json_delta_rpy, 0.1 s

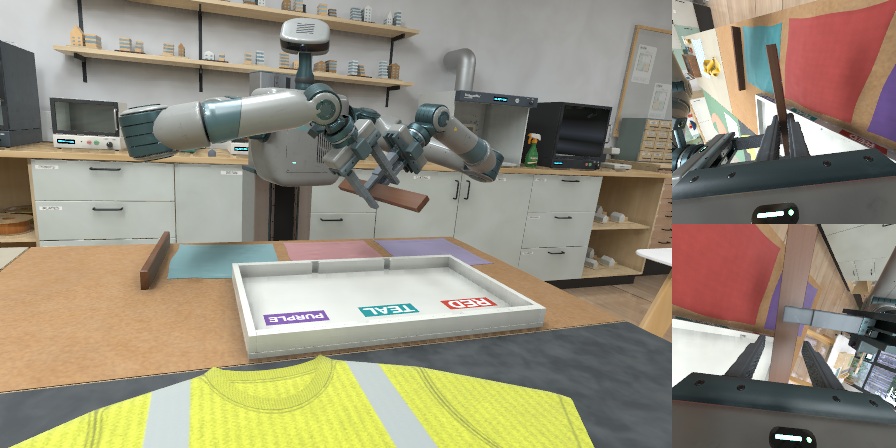R 547 -49 196, 0 70 -71, 0 71 70, 68. L 491 -41 191, 0 -71 -71, 0 71 -71, 13. Base. Camera 1292 -681 343, -80 55 -23, 55 83 6

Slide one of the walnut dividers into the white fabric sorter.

{"right": {"position": {"x": -1.8, "y": -15.6, "z": 12.0}, "rotation": {"roll": -0.7, "pitch": 0.3, "yaw": 0.0}}, "left": {"position": {"x": -0.4, "y": 0.0, "z": -0.4}, "grip": 0.00}}
